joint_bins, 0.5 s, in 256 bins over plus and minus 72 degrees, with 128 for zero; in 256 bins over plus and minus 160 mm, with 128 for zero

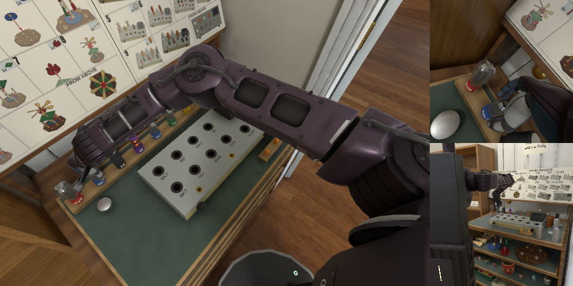R joints 93 26 -124 68 65 -39 68, 658 -170 72, 0 0 -100, 100 -6 0, 45, tips 13 11 105, 20 68 105, 5 68 105, -8 34 56, -18 33 50. Torso joints 684. Base. Camera 255 -15 614, 17 -54 -83, -96 -29 -1

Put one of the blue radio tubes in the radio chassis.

128 128 128 128 128 128 128 84 128 135 128 128 121 128 128 120 128 128 128 128 128 128 128 128 128 128 128
